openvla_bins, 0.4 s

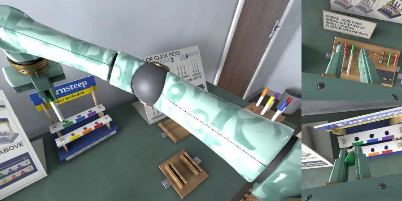R -311 -11 430, -22 60 77, 75 -40 53, 13. L -529 246 72, -23 52 82, 83 -33 44, 26. Base. Head -33 37. Camera 483, 0 -80 -60

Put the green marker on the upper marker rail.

124 126 141 128 129 129 0 128 128 128 128 128 128 61 128 128 128 128 128
